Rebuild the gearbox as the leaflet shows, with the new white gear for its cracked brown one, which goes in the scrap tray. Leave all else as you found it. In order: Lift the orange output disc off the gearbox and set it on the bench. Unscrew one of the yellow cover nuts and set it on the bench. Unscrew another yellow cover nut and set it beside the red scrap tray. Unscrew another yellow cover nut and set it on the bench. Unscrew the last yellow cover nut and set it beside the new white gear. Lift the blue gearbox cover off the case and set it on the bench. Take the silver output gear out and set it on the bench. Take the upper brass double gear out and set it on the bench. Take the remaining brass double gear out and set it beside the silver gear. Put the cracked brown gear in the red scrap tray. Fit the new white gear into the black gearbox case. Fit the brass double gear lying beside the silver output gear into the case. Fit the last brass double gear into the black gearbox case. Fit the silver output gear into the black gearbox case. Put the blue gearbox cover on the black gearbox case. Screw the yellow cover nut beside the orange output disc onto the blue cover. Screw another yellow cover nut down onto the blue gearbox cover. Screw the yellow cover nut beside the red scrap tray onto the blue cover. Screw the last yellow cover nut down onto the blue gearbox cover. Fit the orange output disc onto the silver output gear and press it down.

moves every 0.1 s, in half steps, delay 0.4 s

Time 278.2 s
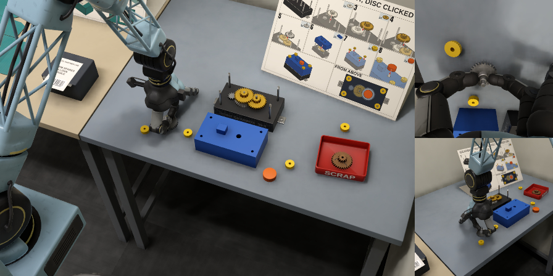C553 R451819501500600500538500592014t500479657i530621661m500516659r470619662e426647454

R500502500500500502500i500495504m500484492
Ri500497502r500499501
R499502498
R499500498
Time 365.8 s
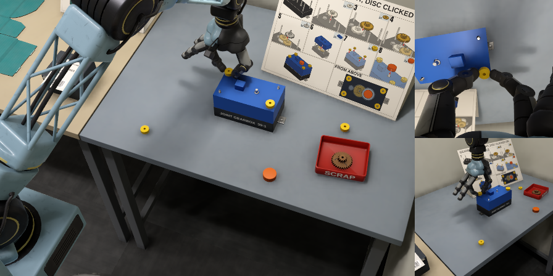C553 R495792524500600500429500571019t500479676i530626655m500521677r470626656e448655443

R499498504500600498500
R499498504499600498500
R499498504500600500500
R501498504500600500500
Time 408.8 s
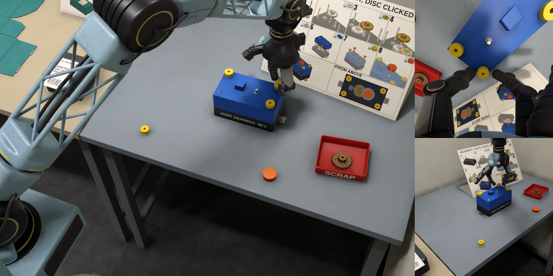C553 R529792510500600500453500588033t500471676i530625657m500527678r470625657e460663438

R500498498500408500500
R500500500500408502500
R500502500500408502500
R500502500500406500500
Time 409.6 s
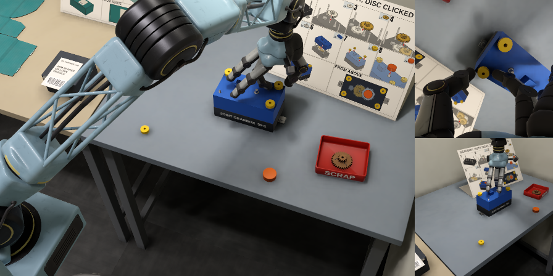C553 R529792510500600500406500467033t500471676i530625657m500527678r470625657e470669426

R500498500500470500500
R500500500500470500500
R500500498500468500500e514512483
R498500500500468500500e531530466
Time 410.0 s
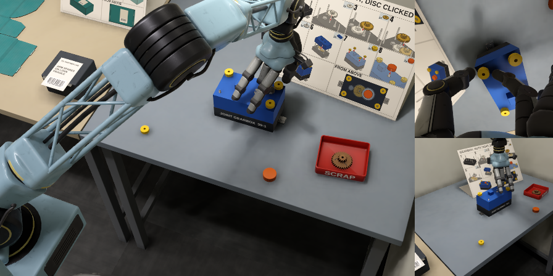C553 R529792510500600500426500433033t500471676i530625657m500527678r470625657e472671423

R500500500500480500500e531532466
hold
hold
R498500501500500500500
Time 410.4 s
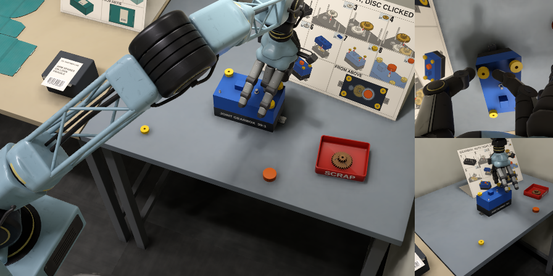C553 R529792510500600500444500417033t500471676i530625657m500527678r470625657e476674418

Rt500507500i500501499m500496501r500501499
Rm500493498
Rt500507500m500493498
Rt500505500m500493498
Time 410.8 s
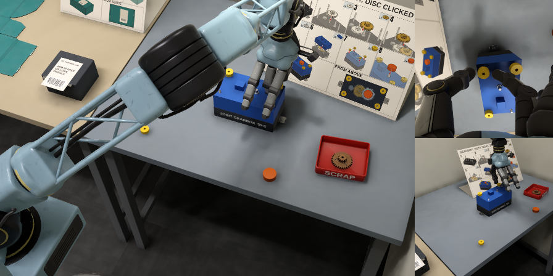C553 R529792510500600500447500415033t500471676i530625657m500527678r470625657e478676416

Rt500507500m500493498
Rt500508499m500493497
Rt500509498
Rt500510497
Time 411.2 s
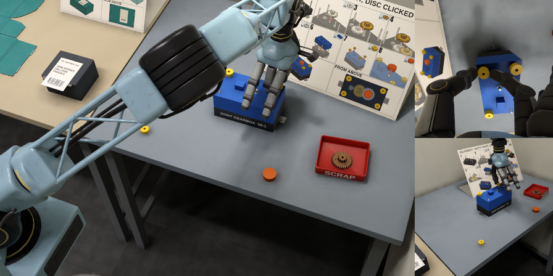C553 R529792510500600500447500415021t500477677i530626656m500520677r470626656e478676416

Rt500512496
Rt500512495m500493498
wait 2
R499500498500538500500
R497500497500574500500
R496498499500590500500
R496498499500592500500
R496498499500594500500
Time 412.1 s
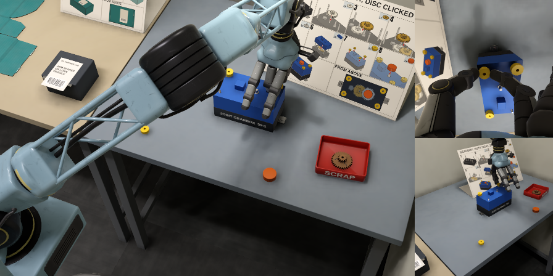C553 R529792510500600500438500421019t500479676i530626656m500521677r470626656e477675417

R496500501500594500500
R496498501500594500500
R496498501500596500500
R496498501500596500500e480486524
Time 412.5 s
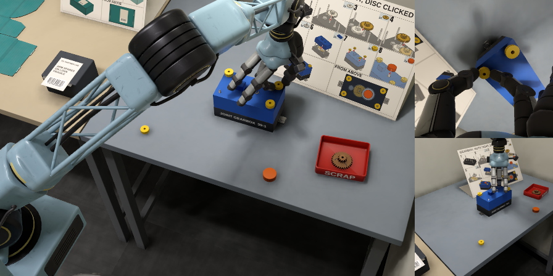C553 R529792510500600500403500477020t500479676i530626656m500521677r470626656e472671423

R495498503500596500500
R497498503500596500500
R497498503500596500500
R497498503500594500500
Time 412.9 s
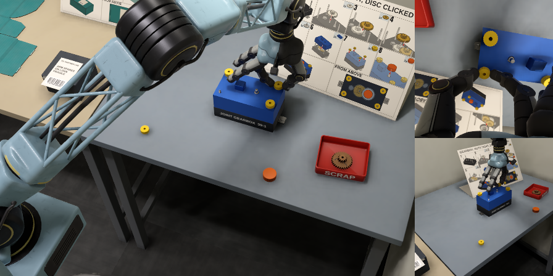C553 R529792510500600500411500546020t500479676i530626656m500521677r470626656e468667428

R497498505500594500500
R497498505500596498500
R499498506500596498500
R499498506500596500500
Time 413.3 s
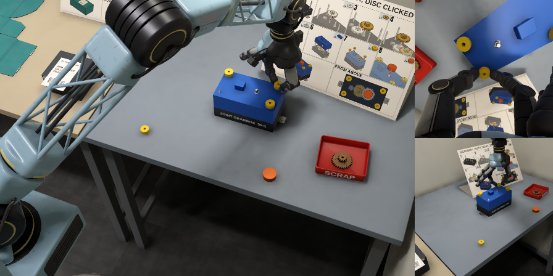C553 R529792510500600500462500592019t500479676i530626656m500521677r470626656e463665435

R499498504502596500500
R499498504500596498500
R501498504500596498500
R501498504500594500500
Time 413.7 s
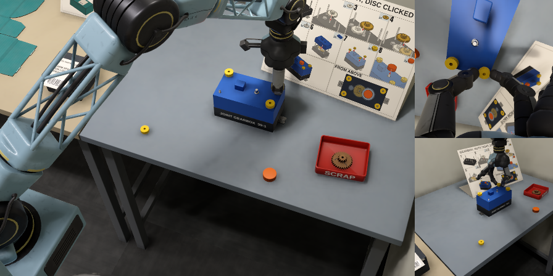C553 R529792510500600500531500595020t500479676i530626656m500521677r470626656e457663441

R501496504500594500500
R501498502500596500500
R501498502500596498500
R501498502500596498500
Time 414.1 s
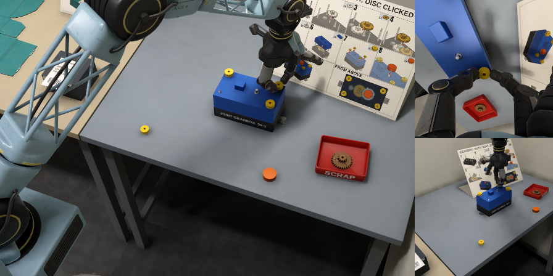C553 R529792510500600500585500552020t500479676i530626656m500521677r470626656e452662448

R501498502500596500500e480504526
R502498500500596500500
R502498500500596500500
R502498500498596500500
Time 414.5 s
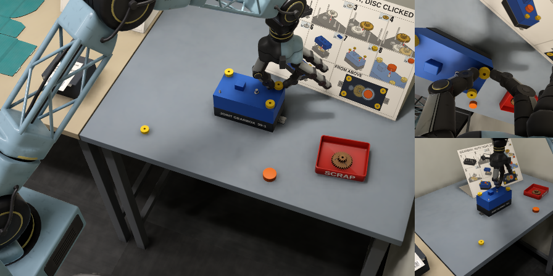C553 R529792510500600500599500484020t500479676i530626656m500522677r470626656e447663455

R500498500498594500500
R500498498500594500500
R500498498500594498500
R500498498500594500500
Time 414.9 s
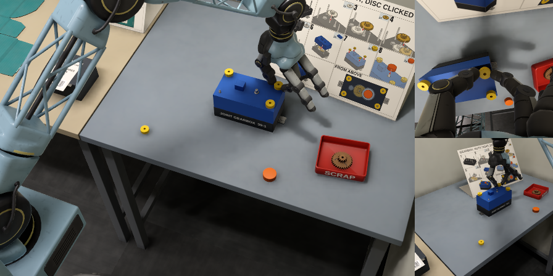C553 R529792510499600500564500423020t500480676i530626656m500522677r470626656e442664461

R499498498500594500500
R498498500500594500500
R496498499498594500500
R496498499498594500500
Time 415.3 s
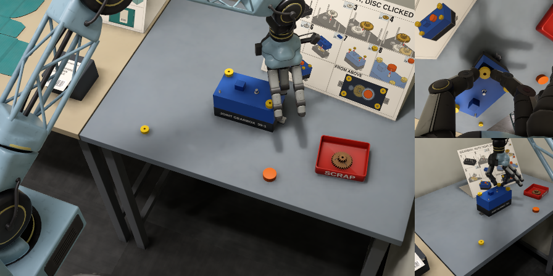C553 R529792510500600501499501400020t500480676i530626656m500522677r470626656e437667467

R496498499500592500500
R496498499500576500500
R496498499500542502500
hold
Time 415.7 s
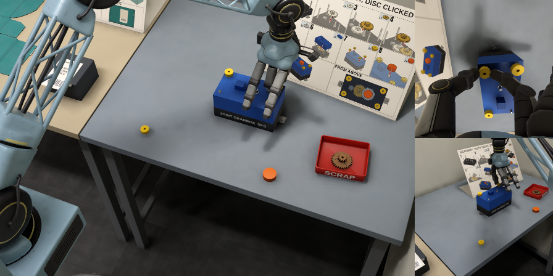C553 R529792510500600500441500419019t500479676i530626656m500522677r470626656e433669472

hold
hold
R494498501500512500500t500501500m500495499
R494498499500524500500t500501500m500499500
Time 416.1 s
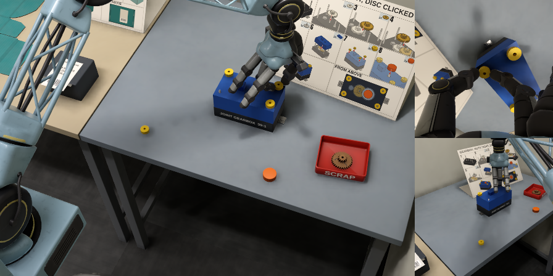C553 R529792510500600500412500453019t500479676i530626656m500522677r470626656e430673477

R494498501500522500500t500500499m500501500e485514519
Rt500501499m500502500e479522528
R498500501500470500500t500501499m500502500
R498500500500432500500t500501499m500502500
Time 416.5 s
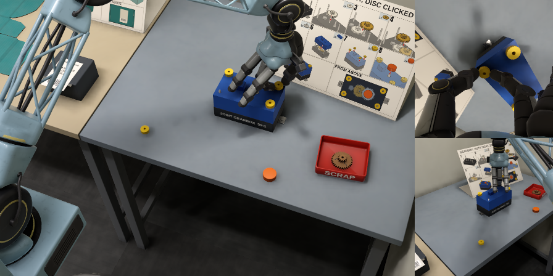C553 R529792510500600500408500461021t500477677i530626656m500521677r470626656e429673478

R501498496500412500500t500498499m500504500
R500500498500406500500t500497499m500503500
R500500502500406500500m500501500
R500500500500406500500t500497500
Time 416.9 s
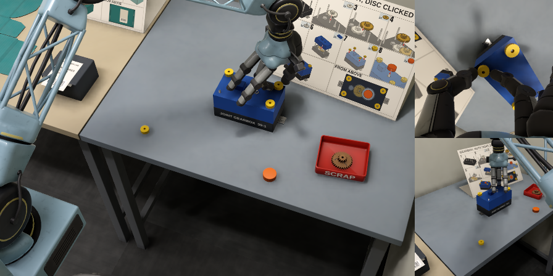C553 R529792510500600500416500445024t500476676i530626656m500523677r470626656e428674480

R500498498500408500500t500497500i500499501m500500501r500499501
R500498498500408500500m500501501
R500500500500408500500
R500500502502408500500
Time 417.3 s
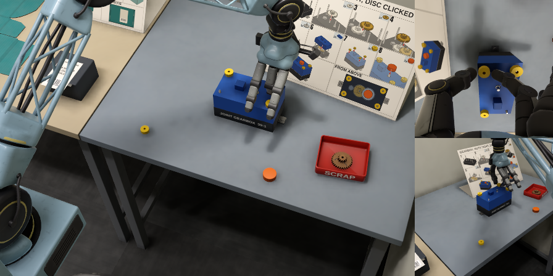C553 R529792510500600500472500404029t500473676i530626656m500525677r470626656e433670474

R500498500502408500500m500501500
R502498499500408500500
R502500500500406500500
R500500500500404500500
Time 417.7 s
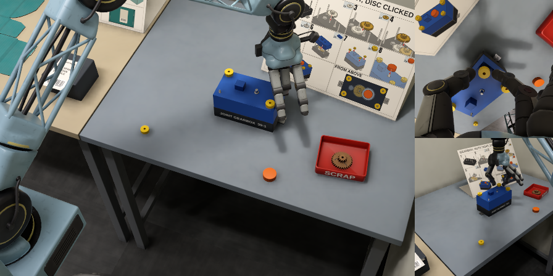C553 R529792510500600500540500408032t500471676i530625657m500526678r470625656e437666467

R500498500500404500500
R500500500500404500500
R500500500500404500500
R500500500500404500500
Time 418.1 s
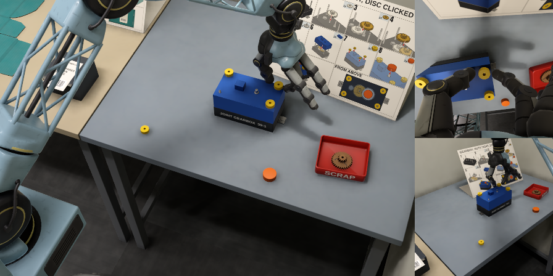C553 R529792510500600500586500448033t500471676i530625657m500527678r470625657e441665462

R500498500500404500500
R500500500500404502500
R500500500500404502500
R500500500500404500500
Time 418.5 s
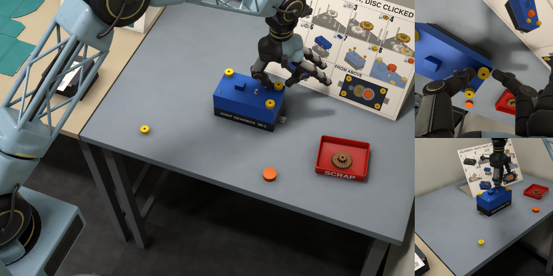C553 R529792510501600500596500527033t500471676i530625657m500527678r470625657e447663454

R498500500502404500500
R498500500500404500500
R500500500500404500500
R498500501500404502500
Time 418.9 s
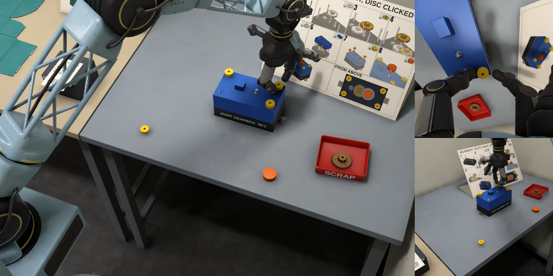C553 R529792510500600500554500584033t500471676i530625657m500527678r470625657e452663448

R499498498500404502500
R500500498500404500500
R500500500500404500500
R500502500500404500500
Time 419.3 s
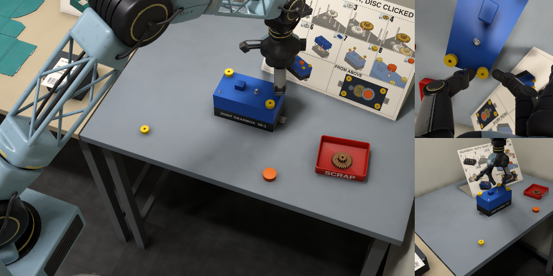C553 R529792510500600500485500599033t500471676i530625657m500527678r470625657e457663441

R500502500500406500500
R498500500500408500500
R498498500500408500500
R500500498500408502500
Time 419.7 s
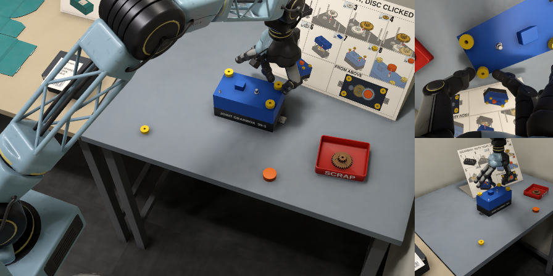C553 R529792510500600500423500564033t500471676i530625657m500527678r470625657e463665435

R500502498500408502500
R500502500500408500500
R500500500502412500500
R500500500502434500500
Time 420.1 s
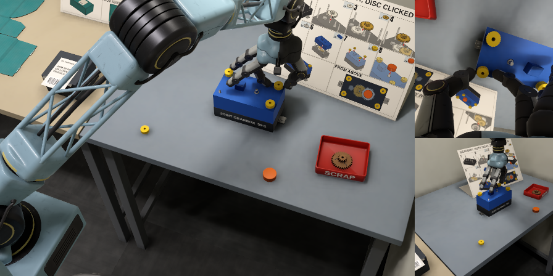C553 R528792510500600500400500500033t500471676i530625657m500527678r470625657e468667429

R500500498500456500500
R498498501500466500500
R500500500500466500500
R502500499500466500500
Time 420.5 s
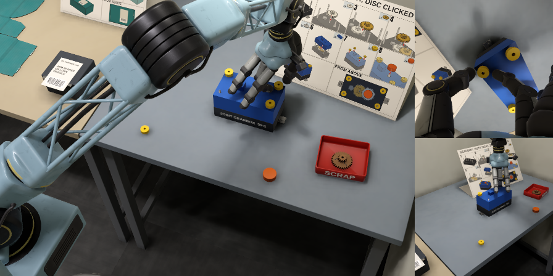C553 R529792510500600500419500442033t500471676i530625657m500527678r470625657e472671423

R500502500500466500500e519518480
R498500500500472500500e532532467
hold
hold
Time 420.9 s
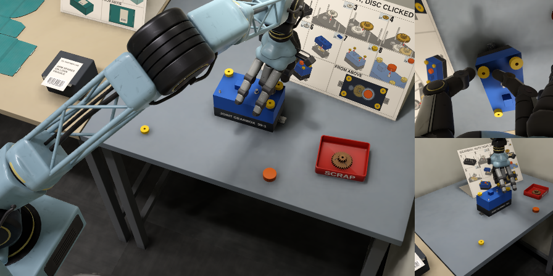C553 R529792510500600500437500423033t500471676i530625657m500527678r470625657e474672421

R497498503500500500500
hold
hold
hold
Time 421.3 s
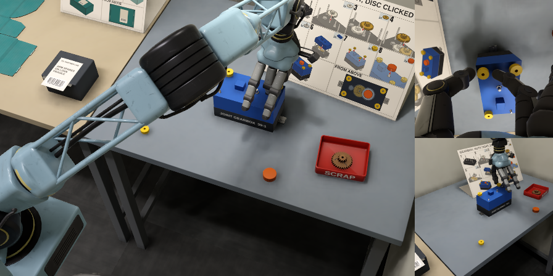C553 R529792510500600500447500415033t500471676i530625657m500527678r470625657e478676417

Rt500504500i500501499m500496500r500501499
Rt500506501m500493498
Rm500493498
Rt500506500m500493498
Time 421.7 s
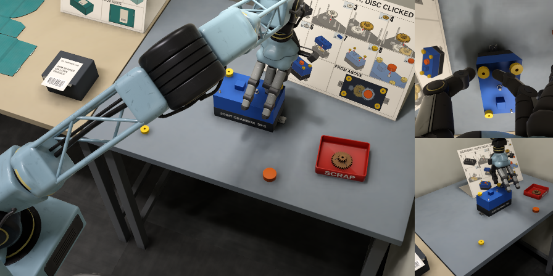C553 R529792510500600500447500415033t500471676i530625657m500527678r470625657e478676417

Rt500505499m500493497
Rt500508498m500493497
Rt500509498
Rt500510498
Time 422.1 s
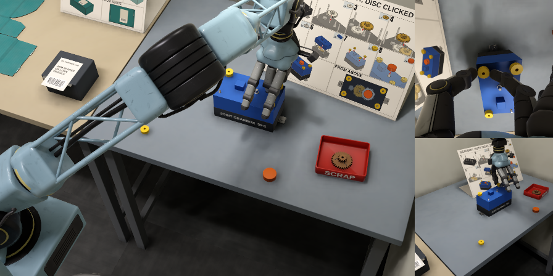C553 R529792510500600500447500415022t500476677i530626656m500521676r470626656e478676417

Rt500510497
Rt500511497m500493498
Rt500511496
hold
R499500498500506500500
R499500498500538500500
R499500498500572500500
R498500500500588500500
R496500499500592500500e481482520
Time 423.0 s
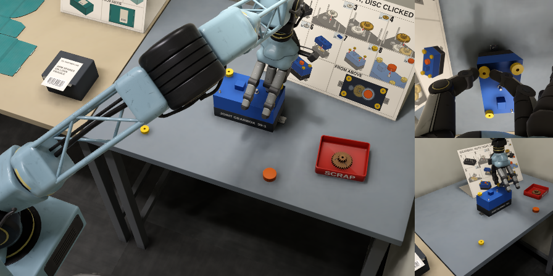C553 R529792510500600500446500416019t500479676i530626656m500521676r470626656e478676417

R496498499500592500500
R496500499500594500500
R496500499500596500500
R496498501500596500500
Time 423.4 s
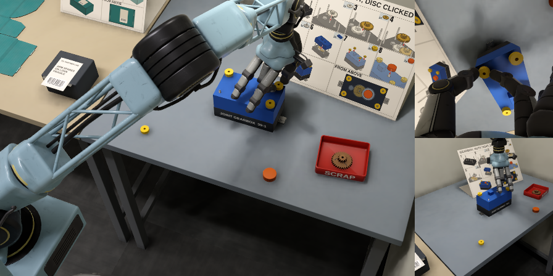C553 R529792510500600500412500453019t500479676i530626656m500521676r470626656e474672421

R496498501500596502500
R496500501500596502500
R495498503500596500500
R495498503500596500500
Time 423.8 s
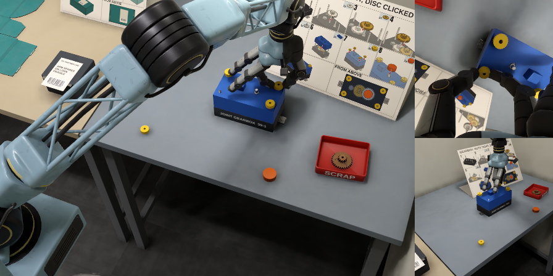C553 R529792510500600500402500521019t500479676i530626656m500521676r470626656e469668427

R495500503500596500500
R497498503500594500500
R497498505500594500500
R497498505500596500500
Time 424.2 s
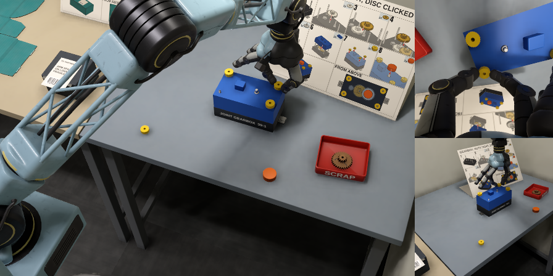C553 R529792510500600500439500579019t500479676i530626656m500521676r470626656e464665433

R497498505500596500500e477494528
R497498505500596500500
R499498506500596500500
R499498506500596498500
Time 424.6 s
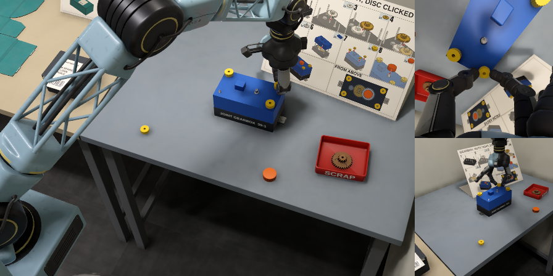C553 R529792510500600500505500600019t500479676i530626656m500521676r470626656e458663440

R499498504500596498500
R501498504500596500500
R501498504500596500500
R501498504500594498500
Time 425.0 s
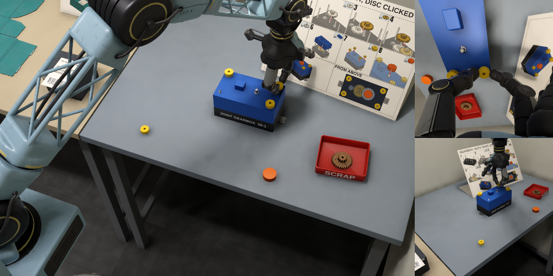C553 R529792510499600500569501572019t500478676i530626656m500521676r470626656e453663446

R501498504500594498500
R501498502500596500500
R501498502500596500500
R501498502500596498500
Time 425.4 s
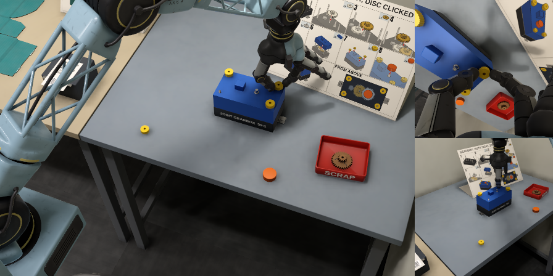C553 R529792510500600500599500510019t500479676i530626656m500521676r470626656e448663453

R502498500500596498500
R500498500500596500500
R500498500500596500500
R500498500500596500500e480508526
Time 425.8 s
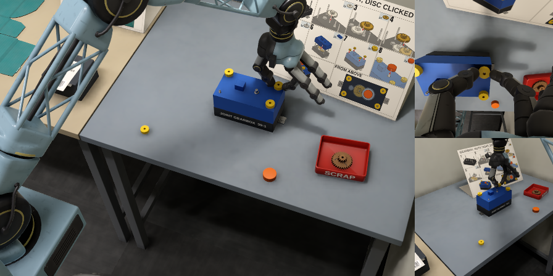C553 R529792510500600500582500443019t500479676i530626656m500522676r470626656e443664460

R500498500500594500500
R500498500500594500500
R498498500498594500500
R498498500498594500500
